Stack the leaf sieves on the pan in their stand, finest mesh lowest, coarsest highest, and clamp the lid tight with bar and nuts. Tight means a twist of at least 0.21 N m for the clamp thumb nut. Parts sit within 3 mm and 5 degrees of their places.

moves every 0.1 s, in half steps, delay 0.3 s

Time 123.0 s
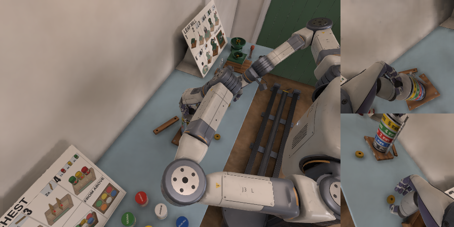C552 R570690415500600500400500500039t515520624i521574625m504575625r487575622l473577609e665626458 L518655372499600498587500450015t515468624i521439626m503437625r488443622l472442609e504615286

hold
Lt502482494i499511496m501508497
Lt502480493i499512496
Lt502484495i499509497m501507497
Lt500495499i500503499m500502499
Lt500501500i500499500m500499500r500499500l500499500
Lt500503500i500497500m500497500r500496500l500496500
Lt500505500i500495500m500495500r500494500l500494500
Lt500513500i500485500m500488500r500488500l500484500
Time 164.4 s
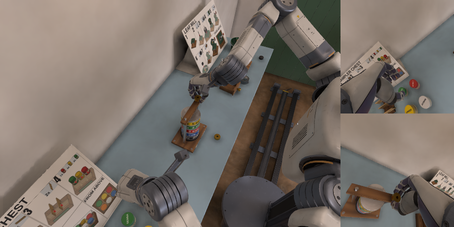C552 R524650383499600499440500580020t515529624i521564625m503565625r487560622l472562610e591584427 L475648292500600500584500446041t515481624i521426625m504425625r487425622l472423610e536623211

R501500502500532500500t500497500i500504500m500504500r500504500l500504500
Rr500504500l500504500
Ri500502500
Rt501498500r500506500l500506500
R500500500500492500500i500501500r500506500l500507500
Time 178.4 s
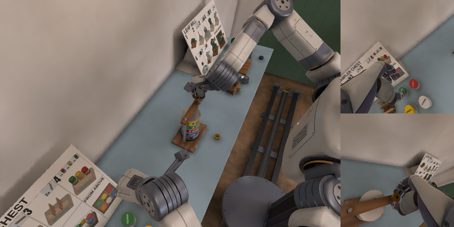C552 R524650383499600499475500597020t515529624i521564625m504565625r487561621l472562609e585584419 L475648292500600500584500446041t515481624i521426625m504425625r487425622l472423610e536623211

hold
Ri500499500
R500500500499496498500t500497500i500501500m500503500r500505500l500505500
R500500500499476498500i500502500r500507500l500508500
R500500500498452501500t500497500i500503500
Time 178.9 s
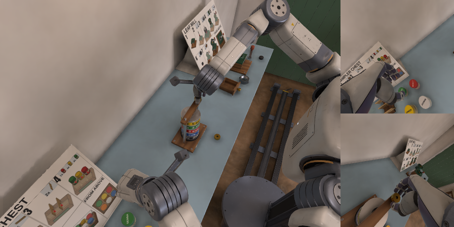C552 R524650384499600501507499600027t515526624i521568625m504568625r487564621l472566609e581584413 L475648292500600500584500446041t515481624i521426625m504425625r487425622l472423610e536623211

R502500499498426501500e538488543
R502500499500402500500
R502500499500392500500
R504500499498390501500
R504500499498392501500
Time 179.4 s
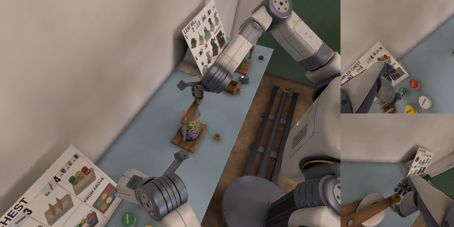C552 R524650383500600500473500596033t515523624i521571625m504571626r487571622l472574609e585582419 L474648292500600500584500446041t515481624i521426625m504425625r487425622l472423610e536623211

R502500499498392501500e566540575
R502500499498398501500
R502500499499406503500
R500500500499418503500
R499500503498434501500t500501500i500499500m500498500r500499500l500499500
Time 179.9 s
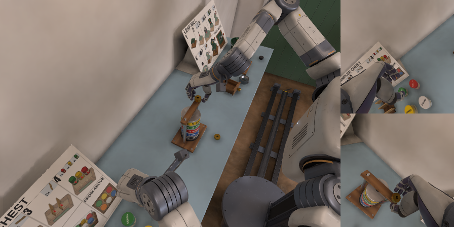C552 R524650383501600500404501528033t515523624i521571625m504571626r487572622l472574609e602589439 L475648293500600500584500446041t515481624i521426625m504425625r487425622l472423610e536623211

R499500503498458501500t500505500i500495500m500494500r500495500l500495500
R500500500498482501500
Rt500504500i500495500m500494500r500495500l500495500
Rt500499500i500495500m500496500r500495500l500495500
Rt500506498i500497499m501498499r500494500l500494500
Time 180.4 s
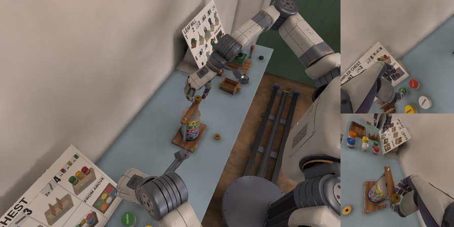C552 R525650383499600500408500461030t515524624i521569625m504569626r487570622l472572609e609600449 L475648293500600500584500446041t515481624i521426625m504425625r487425622l472423610e536623211

Rt502518495i499493498m501496498
Rt503529490i499488495m501493496
Rt502520494i499491497m500494498
Rt501519494i499490497m500493497
Rt501517494i499491497
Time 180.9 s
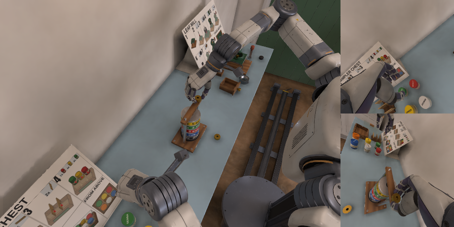C552 R525650383500600500409499459021t515528624i521564625m504565625r487561622l472564609e609601449 L475648293500600500584500446041t515481624i521426625m504425625r487425622l472423610e536623211

R496500501502522499500t501519494i500490497
R496500501501558497500t501521492i500489496
R496500501500582500500t502525491i499487496m501492497e483444466
R495500504500592500500t501522492i499489496
R496500506500596500500t501517495i499492498m500493498
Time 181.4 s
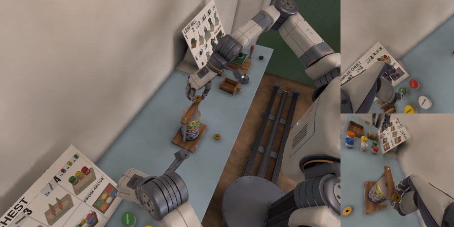C552 R525650383500600500406500465019t516530624i521564625m504565625r487561622l472563609e609599448 L475648293500600500584500446041t515481624i521426625m504425625r487425622l472423610e536623211

R497500508502598499500t501520493i499490497
R497500508502598499500t503523492i499489497m500492497e442458428
R498500507502598499500t504524491i499488496
R500500506502598499500t506523492i499489496
R501500508502598499500t508521493i498490497
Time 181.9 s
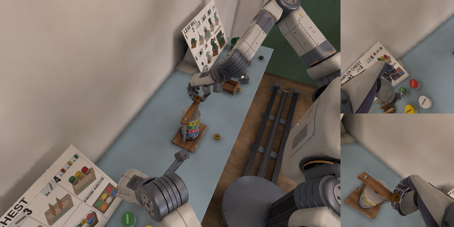C552 R524650383500600499415500553019t513529624i522563625m504564625r487561622l472563609e599587436 L475648292500600500584500446041t515481624i521426625m504425625r487425622l472423610e536623211

R503500507501580497500
R501500504499542498500t512521493i498492497m500495498
Rt513520494m500498499
R499500503t514519494
Rt515519494
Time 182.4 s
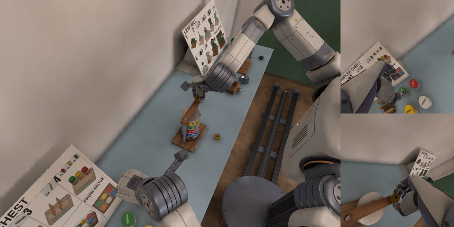C552 R524650384499600500475499597018t508529623i521563625m504562624r487561622l472563609e585582419 L475648292500600500584500446041t515481624i521426625m504425625r487425622l472423610e536623211

R496500501500514500500t514521493i499489497
R494500502500540500500t513522492m500499500
R494500502498548501500t513522492m500498499e480502471
R492500501498530501500
R493500503t514521493i499488496
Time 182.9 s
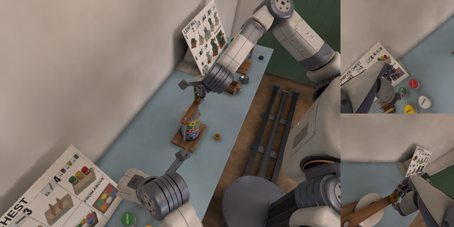C552 R525650384500600501489499599018t511529623i521564625m504561623r487561622l472563609e584582417 L475648293500600500584500446041t515481624i521426625m504425625r487425622l472423610e536623211

R496502506499502498500t511521493
Rt511521493
R495502504
Rt506512497i500493498m500499500
Rt501501500i500499500m500499500
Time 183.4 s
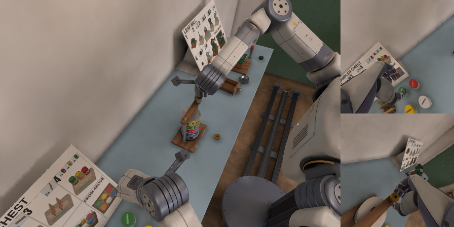C552 R525650384499600501507499600019t513529624i521565625m504561623r487561622l472563609e581583413 L475648292500600500584500446041t515481624i521426625m504425625r487425622l472423610e536623211

Rt500498500i500502500m500502500r500502500l500502500
Rt501497500i500504500m500504500r500505500l500505500
Rt502494499i500508500m500509500r500510500l500510500
Rt503495500i500505500m500508501r500510500l500510500
Rt503496500i500503500m500506501
Rt501499501m500503501
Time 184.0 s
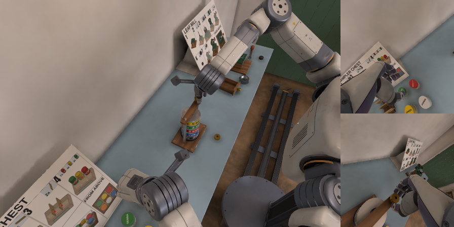C552 R525650384500600501507499600025t512525624i521567625m504563624r487563622l472565609e581583413 L475648293500600500584500446041t515481624i521426625m504425625r487425622l472423610e536623211

Rt500501501
hold
Rt500501500
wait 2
R505482502500484500500
R511468506500470500500t500498500i500502500m500503500r500502500l500502500
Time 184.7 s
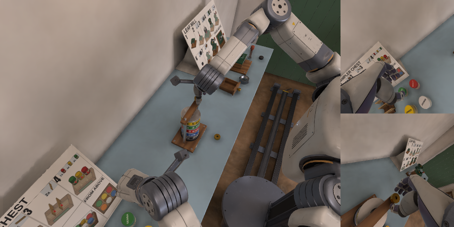C552 R524650384500600500507500600036t515521625i521572625m504572625r487573622l472575609e581583413 L475648293500600500584500446041t515481624i521426625m504425625r487425622l472423610e536623211

R524476512498464501500
R534496515498462501500
R540514519500462500500
R544528519500464500500
R546536514500464500500
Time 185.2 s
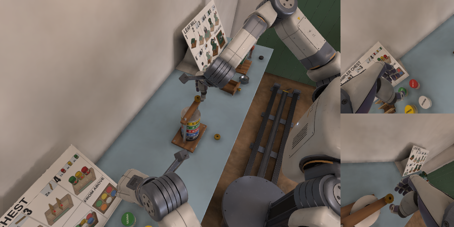C552 R528646386500600500485500599039t515520625i521574625m504574625r487574622l472577609e587580418 L475648292500600500584500446041t515481624i521426625m504425625r487425622l472423610e536623211

R543540507500462500500
R542544499500462500500
R538548492500464500500
R535550484500464500500
R533552479499462498500e506518517
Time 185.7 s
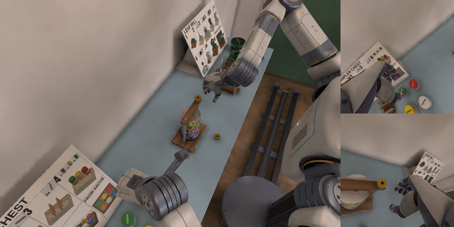C552 R540655389499600500451500587040t515520625i521574625m504575625r487575622l472577609e597582431 L475648293500600500584500446041t515481624i521426625m504425625r487425622l472423610e536623211

R529550474499462498500
R525550471500464500500
R517546466500464500500
R511544461500462500500
R504542454500462500500
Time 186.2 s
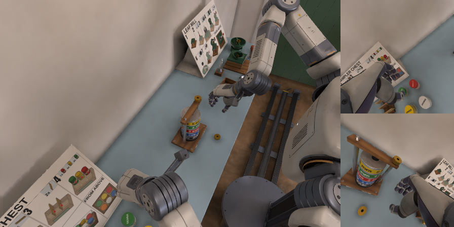C552 R549668384500600500424500565040t515519625i521574625m504575625r487575622l472577609e600587437 L475648293500600500584500446041t515481624i521426625m504425625r487425622l472423610e536623211

R498538451500464500500
R496538450500464500500
R494540457498464501500
R495546470498464501500
R497544480500468500500
